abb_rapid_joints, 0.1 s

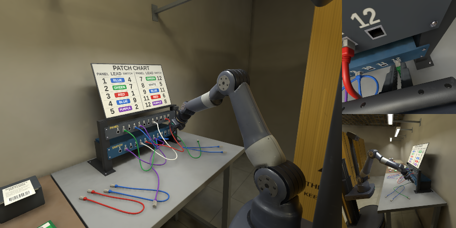R joints 19 39 72 21 32 -32, 683 -172 943, 64 -2 -76, -2 -100 1, 10. Torso joints 404. Base. Camera -25 585 1298, 66 -71 -22, -74 -68 -3
MoveAbsJ [19.2,38.7,72.2,20.9,31.9,-32.3], vmax, fine, tool0;
g_MoveTo 10.4;
Set_torso [403.9];
Set_base [0.0,0.0,0.0];

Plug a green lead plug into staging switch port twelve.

MoveAbsJ [18.6,40.4,69.4,19.9,32.4,-30.7], vmax, fine, tool0;
g_MoveTo 0.0;
Set_base [0.1,0.0,0.0];
